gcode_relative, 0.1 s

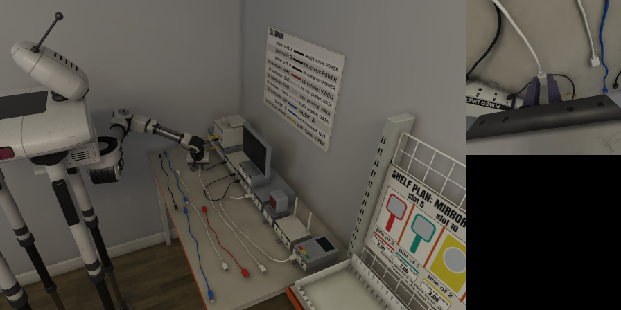R 688 252 861, 16 39 -91, -92 39 0, 16. Base. Camera 290 -1094 1850, 34 77 -55, 92 -40 0

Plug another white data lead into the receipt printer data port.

G91 G1 X2.1 Y4.2 Z13.4 A0.0 B0.0 C-4.0 S0.0
